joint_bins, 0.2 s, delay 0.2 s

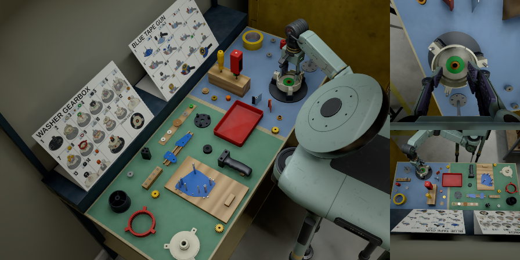R joints 107 106 -76 83 -74 105 -97, 468 -487 96, 0 1 -100, 97 -22 0, 54. Torso joints 569. Base. Camera 41 675 1343, 40 -45 -80, -82 -56 -10

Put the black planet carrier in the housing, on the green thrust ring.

123 134 131 144 138 125 173 55 128 128 128 128
